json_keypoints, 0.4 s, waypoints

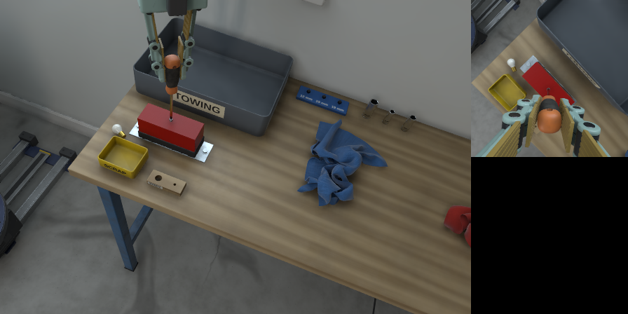R 789 372 257, 0 0 -100, 77 64 0, 31. Camera 1084 -180 825, -12 57 -81, 92 37 12
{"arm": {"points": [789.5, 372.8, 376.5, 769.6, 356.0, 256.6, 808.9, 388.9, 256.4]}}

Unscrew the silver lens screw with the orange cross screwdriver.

{"arm": {"points": [787.9, 374.2, 374.5, 784.0, 353.3, 254.6, 791.4, 394.7, 254.5]}}
